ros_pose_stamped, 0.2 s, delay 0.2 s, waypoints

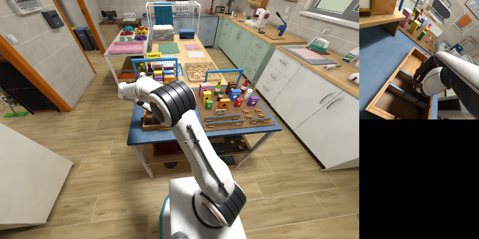R 585 217 53, 0 -4 -100, 2 -100 4, 13, tips 21 49 177, 34 83 178, 9 84 178, -14 58 92, -30 55 83. Base. Camera 19 149 686, 64 -7 -76, -11 -99 0
pose: {position: {x: 0.5848, y: 0.2173, z: 0.0531}, orientation: {x: 1.000, y: 0.010, z: -0.002, w: 0.022}}
gripper: {position: 0.0132}
thumb: {thumb_x: 0.0215, thumb_y: 0.0492, thumb_z: 0.1765}
index: {index_x: 0.0340, index_y: 0.0835, index_z: 0.1784}
middle: {middle_x: 0.0093, middle_y: 0.0838, middle_z: 0.1779}
ring: {ring_x: -0.0139, ring_y: 0.0577, ring_z: 0.0919}
little: {little_x: -0.0303, little_y: 0.0545, little_z: 0.0827}
base: {forward: 0.0000, left: 0.0000, turn_left: 0.000}

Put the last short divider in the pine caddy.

pose: {position: {x: 0.5846, y: 0.2173, z: 0.0707}, orientation: {x: 1.000, y: 0.011, z: 0.000, w: 0.019}}
gripper: {position: 0.0128}
thumb: {thumb_x: 0.0208, thumb_y: 0.0483, thumb_z: 0.1757}
index: {index_x: 0.0339, index_y: 0.0833, index_z: 0.1774}
middle: {middle_x: 0.0093, middle_y: 0.0839, middle_z: 0.1778}
ring: {ring_x: -0.0139, ring_y: 0.0572, ring_z: 0.0930}
little: {little_x: -0.0298, little_y: 0.0554, little_z: 0.0840}
base: {forward: 0.0003, left: 0.0003, turn_left: -0.001}
